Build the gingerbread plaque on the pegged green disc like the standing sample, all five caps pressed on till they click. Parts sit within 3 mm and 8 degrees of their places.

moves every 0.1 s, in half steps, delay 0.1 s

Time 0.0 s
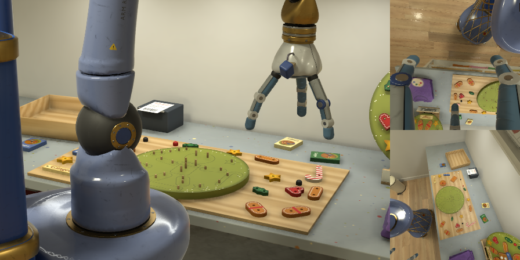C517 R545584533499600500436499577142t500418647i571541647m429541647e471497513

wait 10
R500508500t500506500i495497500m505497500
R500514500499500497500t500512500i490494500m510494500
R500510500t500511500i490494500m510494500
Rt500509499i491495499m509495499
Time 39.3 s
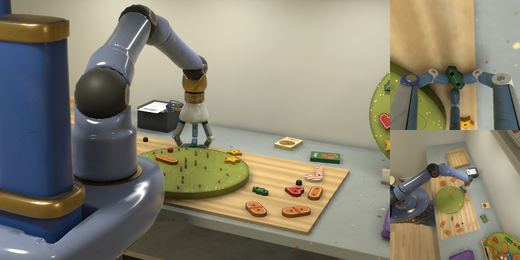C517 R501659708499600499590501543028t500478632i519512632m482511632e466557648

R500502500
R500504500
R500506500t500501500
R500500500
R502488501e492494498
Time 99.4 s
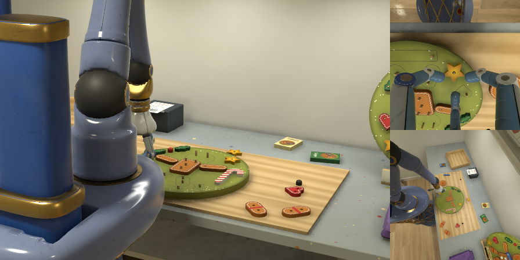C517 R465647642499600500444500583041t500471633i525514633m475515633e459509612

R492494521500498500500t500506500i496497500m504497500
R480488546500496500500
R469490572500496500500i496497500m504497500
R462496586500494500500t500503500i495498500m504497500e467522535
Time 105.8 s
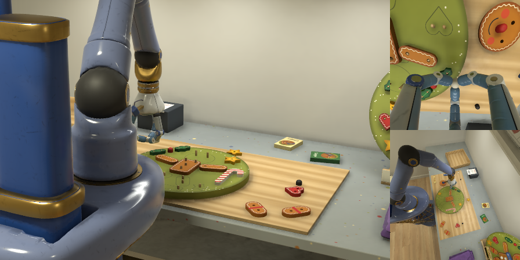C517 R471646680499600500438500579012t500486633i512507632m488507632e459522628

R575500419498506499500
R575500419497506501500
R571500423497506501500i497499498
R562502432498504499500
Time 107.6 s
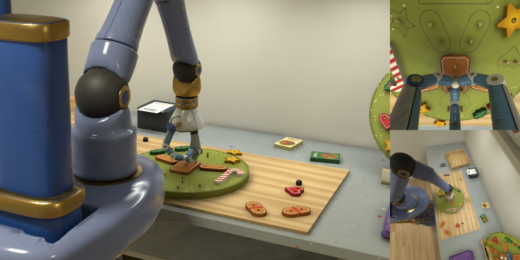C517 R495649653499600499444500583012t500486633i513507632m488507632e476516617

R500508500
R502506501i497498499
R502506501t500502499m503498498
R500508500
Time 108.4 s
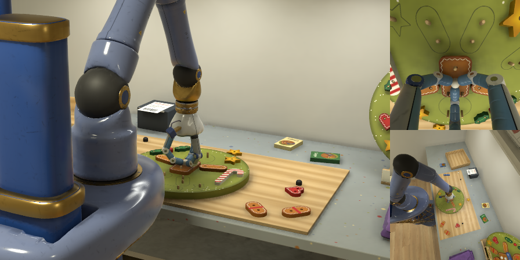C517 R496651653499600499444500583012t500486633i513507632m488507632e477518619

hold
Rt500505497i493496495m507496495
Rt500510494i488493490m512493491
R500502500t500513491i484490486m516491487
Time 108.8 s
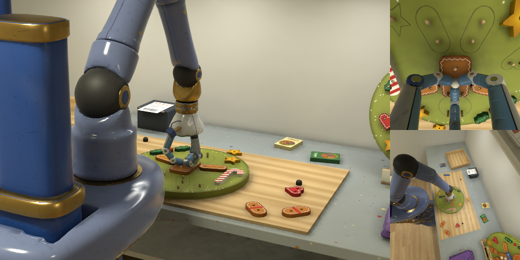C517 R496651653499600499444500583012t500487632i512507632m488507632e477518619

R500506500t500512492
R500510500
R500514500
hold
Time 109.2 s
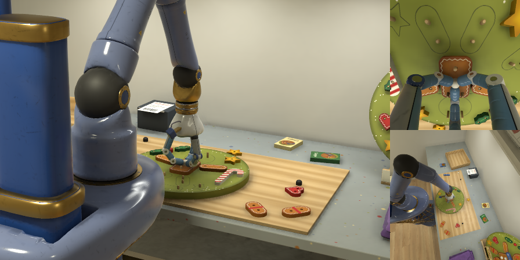C517 R496652653499600499444500583010t500488632i512506631m489506631e477518619

hold
R500504500500500500500t500512492i484491488
R500498500
R500498500e490498502
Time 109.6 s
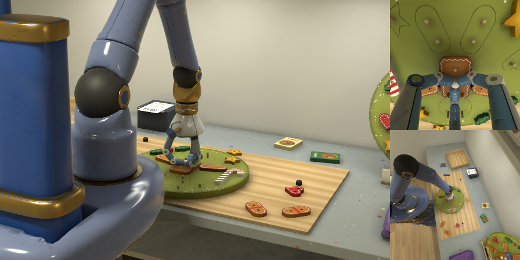C517 R496652653499600499444500583010t500488632i512506631m489506631e477518619

Re492498503
R500498500
hold
Rt500509494i487493491m512493491
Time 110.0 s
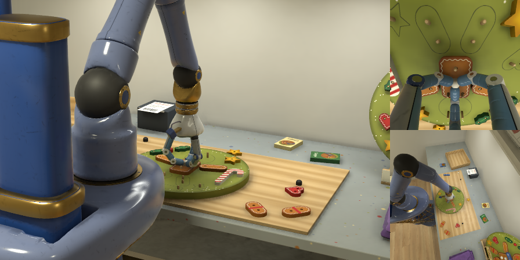C517 R496652653499600499444500583010t500488632i512507632m489506632e476518619

Rt500503498i495497497m505497497
Rt500499500i501500500m499500500
Rt500498500i501501500m499501500
Rt500498500i502501500m498501500
Rt500498500
Rt500498500i502501500m498501500
Rt500498500
R498498499t500498500i501501500
R500492500
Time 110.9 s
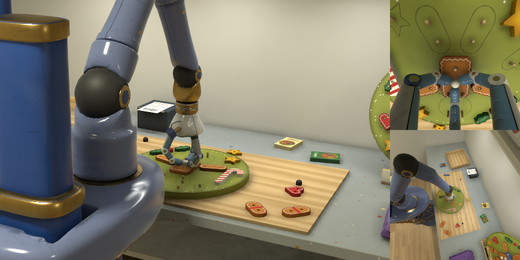C517 R496652653499600499444500583018t500483632i515508632m485508632e476518619

R500482500
R496472503
R494466504500502500500
R496476503
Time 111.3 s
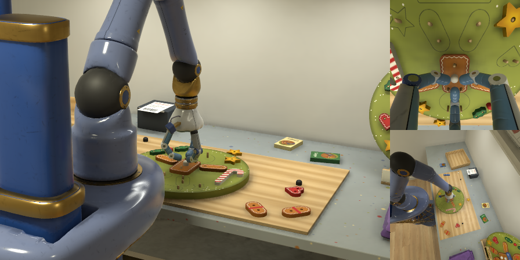C517 R495647654499600500444500583019t500482632i516509632m485508632e474516617

R500490500
hold
hold
R481496511500506500500t500494500i505503500m495503500
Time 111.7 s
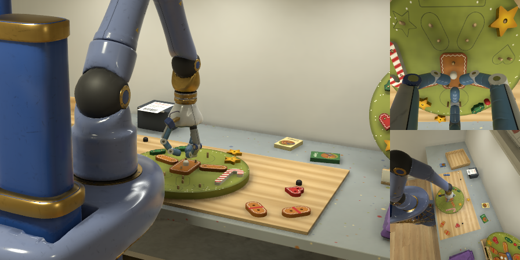C517 R495645654499600499444500583019t500482632i516509632m485508632e473514616

R459492525500512500500t500489500i510506500m490506500
R434494539500518500500t500489500m490506500
R420498550500522500500
R409500554500524500500i503502500
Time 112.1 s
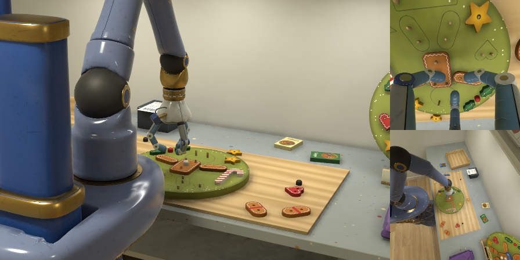C517 R485644660499600499453500588040t500471633i524514632m476514632e468514617

R407500555502526501500
R406498556502526501500
R406498556500526500500
R406500556500526500500
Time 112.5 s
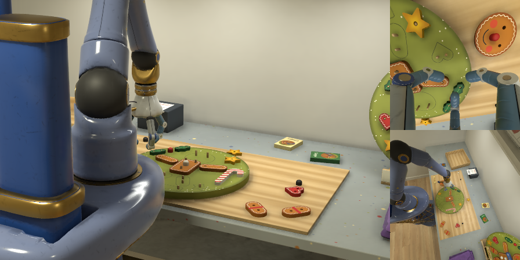C517 R466644671500600499470501595044t500470632i526515632m474515632e456517623

R407500555502526501500
R407498555502528501500
R406498556502526501500e438530518
R406500556502526501500e438536518
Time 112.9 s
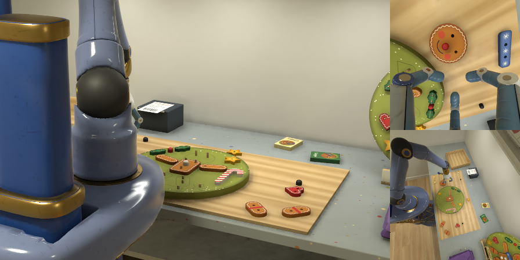C517 R443644685500600499492501600044t500470632i526515632m474515632e439523628

R408502555502526501500e445538518
R419502547502524501500e454538517
R431506540502518501500e462536515
R453520528502512501500
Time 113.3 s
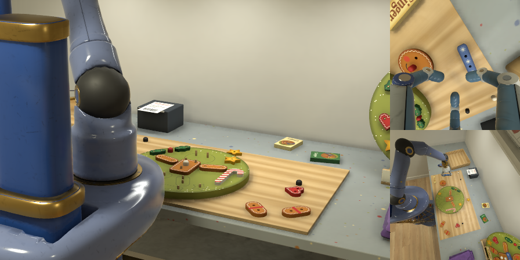C517 R427644694500600499508501600044t500470632i526515632m474515632e431530631

R473530518502508501500
R488528505
R497520501
R500512500
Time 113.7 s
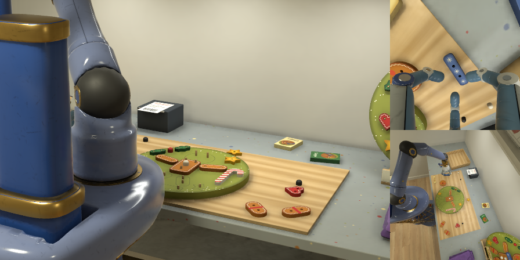C517 R422650697500600499513501599044t500470632i526515632m474515632e427536634

hold
hold
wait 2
R501510498
R499522497
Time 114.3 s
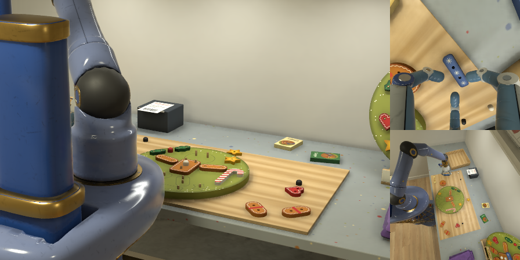C517 R422651698500600500513500599044t500470632i526515632m474515632e427537635

R499532497
R500534500
R500528500
R501520498
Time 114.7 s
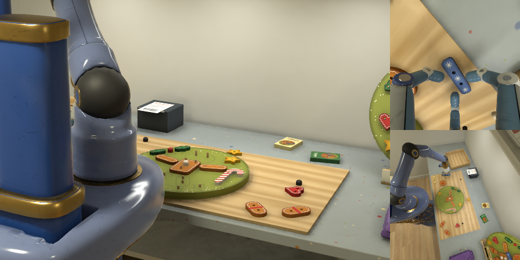C517 R422657697500600500513500599044t500470632i526515632m474515632e426540637

R501510498
hold
R500500500t500499501i499500500
Rt500501500i496498499m504498499
Rt500504499i492496497m508496497
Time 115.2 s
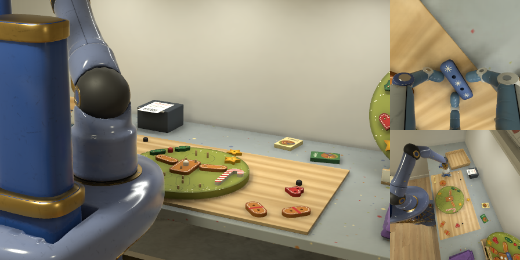C517 R422659697500600500513500599044t500470633i526515632m474515632e426542637

Rt500505497i492495496m509495496
Rt500499500i503502501m497502501
Rt500497501i506503502m493504503
Rt500501502i503501502m497502503
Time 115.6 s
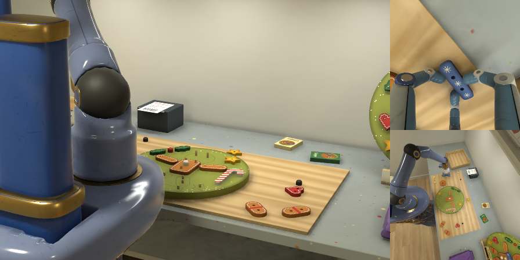C517 R422659697500600500513500599034t500473631i521512631m480511630e426542637

Rt500506501i501500501m499501501
Rt500499500i497498500m503498500
Rt500499499i495498499m505498499
hold
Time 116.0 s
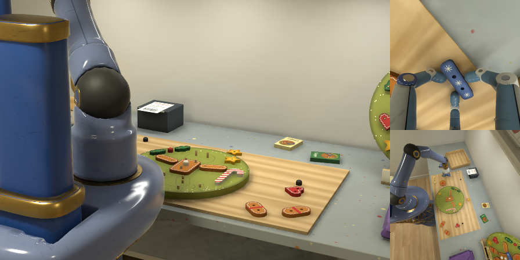C517 R422659697500600500513500599038t500474633i524514633m476514633e426542637

R500502500
R500504500t500501500m502499500
R500504500i498499500
hold
R500494500
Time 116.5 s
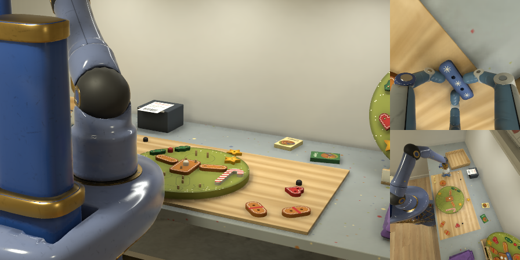C517 R422660697500600500513500599035t500472632i522512632m479512632e426542638

R501480498
R503460499498502499500
R505448498
R517448493500508500500
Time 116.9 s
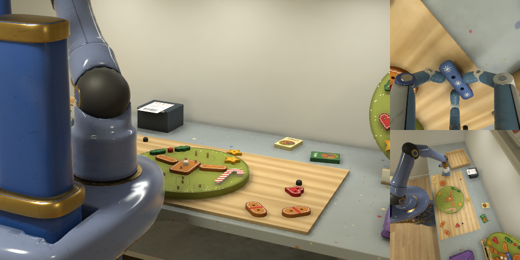C517 R423653697500600499513501599034t500473632i522512633m480511632e427537635

R533456483500518500500
R557472470500530500500
R577486462500540500500
R593494456498546499500
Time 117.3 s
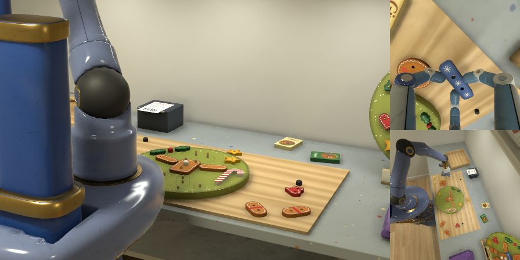C517 R431646692500600500529500596034t500473632i522512633m480511632e429531632

R599498453497550501500e529474487
R601500449498550499500
R599500448498550499500
R601500449500550500500
